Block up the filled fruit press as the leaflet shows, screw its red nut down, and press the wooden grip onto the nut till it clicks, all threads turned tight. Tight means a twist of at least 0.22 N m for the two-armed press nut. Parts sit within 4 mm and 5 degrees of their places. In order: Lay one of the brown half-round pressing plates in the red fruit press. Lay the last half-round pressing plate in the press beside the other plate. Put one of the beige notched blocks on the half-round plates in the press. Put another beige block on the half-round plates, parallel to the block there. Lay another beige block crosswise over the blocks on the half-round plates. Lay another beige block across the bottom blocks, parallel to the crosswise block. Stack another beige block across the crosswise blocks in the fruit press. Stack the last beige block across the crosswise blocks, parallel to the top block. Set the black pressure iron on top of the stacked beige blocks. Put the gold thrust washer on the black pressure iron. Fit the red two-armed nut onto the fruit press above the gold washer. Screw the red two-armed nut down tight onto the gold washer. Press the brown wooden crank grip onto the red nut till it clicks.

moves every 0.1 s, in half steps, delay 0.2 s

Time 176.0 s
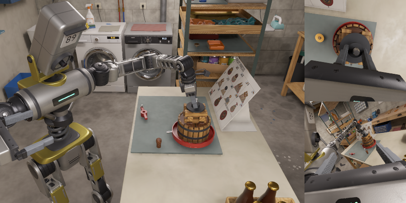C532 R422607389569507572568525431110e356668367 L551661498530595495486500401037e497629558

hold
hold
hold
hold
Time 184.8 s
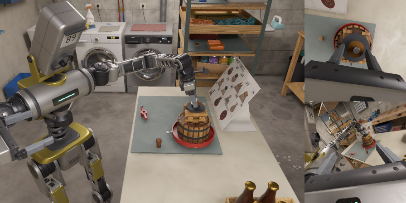C532 R422607389569507572568525431110e356668367 L551657498532595495486500401057e497629558

L436490545500450509500
L428520552497440510500
L427544556497436510500
L427554556497436512500
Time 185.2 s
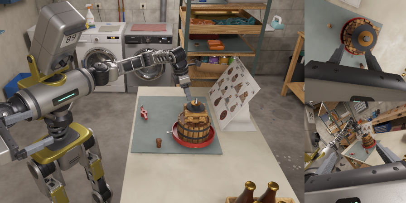C532 R421607389569507572568525431110e356668367 L538653506527596505520499402057e492627564

L428556554497436512500
L428556552495438511500
L428558552493438510500e431478547
L431556551492436507500e429482541
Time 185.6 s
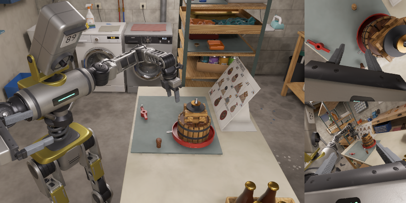C532 R422607389569507572568525431110e356668367 L524664517517598512559500419057e483624572

L432554549490436506500
L430554549490438506500
L430556549491438505500
L433556548489438504500
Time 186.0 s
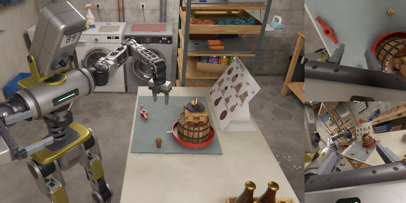C532 R422607389569507572568525431110e356668367 L509677529506599510590499456057e467619581

L435552547490440502500e413482516
L440548542491446500500
L450540534491454500500
L463530527494464499500
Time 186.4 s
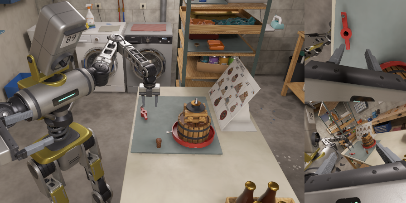C532 R421607389569507572568525431110e356668367 L494689539500600504600500501057e448613586

L476520517497478501500
hold
L499500502500498500500
hold
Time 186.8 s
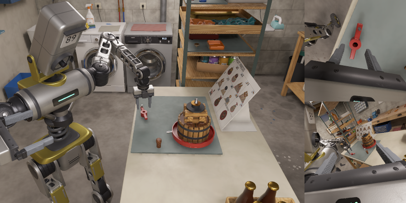C532 R421607389569507572568525431110e356668367 L487695544500600500597500524057e436611587

L500500500
L500512500
L500530500
L502542501500498500500
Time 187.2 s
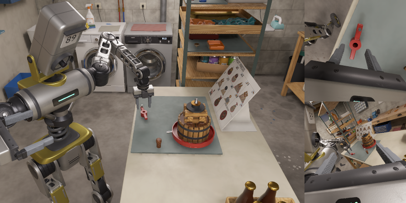C532 R421607389569507572568525431110e356668367 L487695544500600500597500525057e436611587

L502544501e523516502
L500538500
L500528500
L498518499
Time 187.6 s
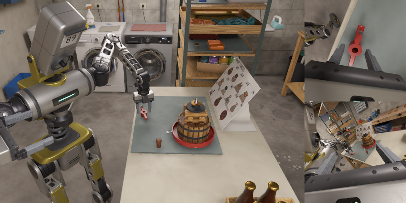C532 R422607389569507572568525431110e356668367 L487704544500600500597500526057e441613587

L500508500
hold
hold
hold
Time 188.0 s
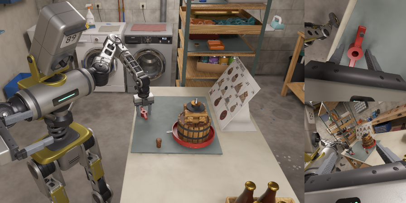C532 R422607389569507572568525431110e356668367 L487707544500600500597500526057e443614587

L500500500500498500460
L500500500500498500460
L500500500500500500462
hold
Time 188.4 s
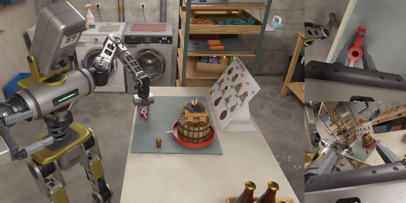C532 R421607389569507572568525431110e356668367 L487707544500600500596500526038e443614587

L503486499500502500500
L506462496500504500500
L517442488500512500500
L535428473500528500500e513504500
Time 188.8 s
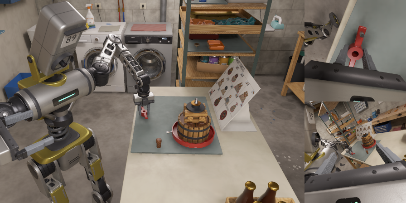C532 R422607389569507572568525431110e356668367 L487705544500600500597500525038e443614587

L554424462500540500500e538514500
L564428455500544500500e563518494
L565432451500548500500e573522491
L565434451500550500500
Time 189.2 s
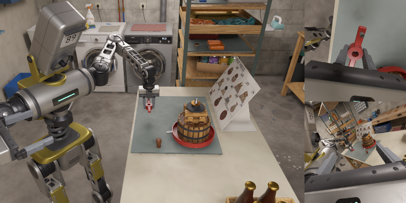C532 R422607389569507572568525431110e356668367 L496689538500600500600500502038e446614587

L567434452500548500500
L568434451501548498500
L568434451501550498500
L567436452500550500500
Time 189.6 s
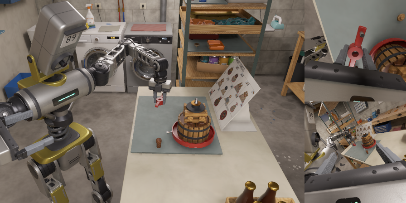C532 R422607389569507572568525431110e356668367 L511675527499600500594501465038e463619583

L567436452498548499500
L568436451498548499500
L565440451500544500500
L565450453501538498500
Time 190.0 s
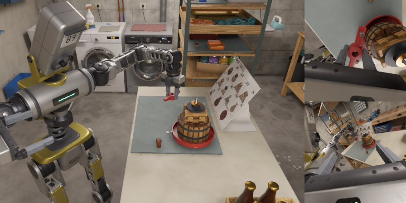C532 R422607389569507572568525431110e356668367 L528658515499600500571500429038e486625569

Re500500500 L565460453501532498500e557496432
L566470454501524498500e545482433
L565478456499516497500e540478435
L554492462501508498500e527484449
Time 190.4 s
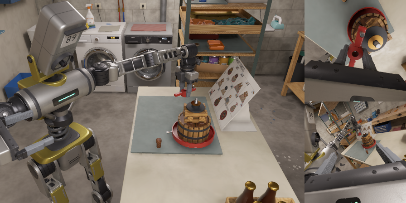C532 R422607389569507572568525431110e356668367 L542649504499600500551500414038e500625553

L540498472
L519500487
L506500496
hold
